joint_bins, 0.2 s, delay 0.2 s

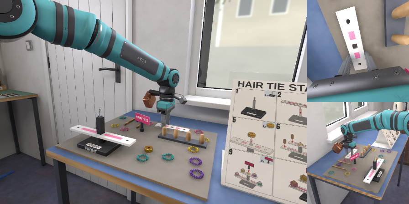R joints 24 25 86 0 69 -110, 810 -336 781, 0 0 -100, -100 7 0, 39. Camera 124 -531 1059, 91 35 -23, 36 -93 3

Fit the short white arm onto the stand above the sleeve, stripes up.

127 120 128 128 136 129 68
